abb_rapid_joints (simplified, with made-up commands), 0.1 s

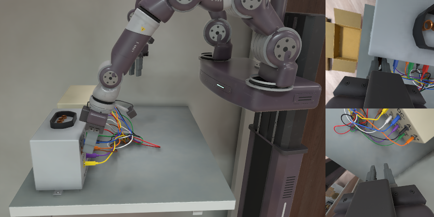R joints 23 15 21 116 5 27 -73, 357 -306 237, 3 3 -100, 72 -70 0, 25. L joints -8 42 34 71 3 16 -4, 562 119 125, 29 -5 -96, -16 -99 1, 12. Torso joints 857. Base. Camera 562 895 524, -25 -91 -34, -97 25 4
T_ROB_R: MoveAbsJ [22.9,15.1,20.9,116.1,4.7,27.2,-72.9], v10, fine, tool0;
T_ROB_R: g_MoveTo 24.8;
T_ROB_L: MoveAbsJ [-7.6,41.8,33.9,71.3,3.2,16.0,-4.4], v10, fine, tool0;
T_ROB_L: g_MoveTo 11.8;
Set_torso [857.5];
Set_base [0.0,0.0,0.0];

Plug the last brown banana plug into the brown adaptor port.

T_ROB_R: MoveAbsJ [22.8,15.6,20.8,115.6,4.6,27.5,-72.7], v20, fine, tool0;
T_ROB_L: MoveAbsJ [-7.7,42.8,33.3,69.6,3.0,14.4,-4.3], v150, fine, tool0;
T_ROB_L: g_MoveTo 0.0;
Set_base [0.2,0.0,0.0];
